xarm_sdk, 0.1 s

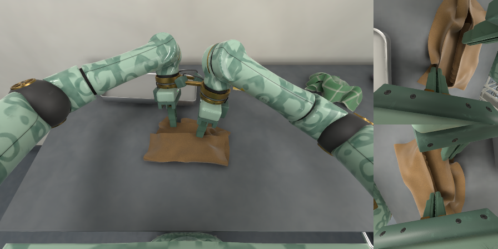R 419 -39 904, -22 19 -96, 96 -13 -24, 2. L 472 42 878, -41 -7 -91, -91 12 40, 2. Base. Head 0 55. Camera 156 0 1318, 57 0 -82, 0 -100 0
right.set_servo_cartesian([418.9, -39.4, 903.8, -165.8, -8.6, 80.0])
right.set_gripper_position(16)
left.set_servo_cartesian([471.9, 42.2, 878.0, 156.0, -6.5, -94.7])
left.set_gripper_position(18)
base.move(0.0, 0.0, 0.0)
head.move(0.0, 55.0)

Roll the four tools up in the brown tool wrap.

right.set_servo_cartesian([426.0, -40.8, 895.1, -162.5, -9.6, 79.0])
right.set_gripper_position(23)
left.set_servo_cartesian([471.7, 42.5, 876.5, 156.0, -6.4, -94.7])
left.set_gripper_position(24)
base.move(0.2, 0.0, 0.0)
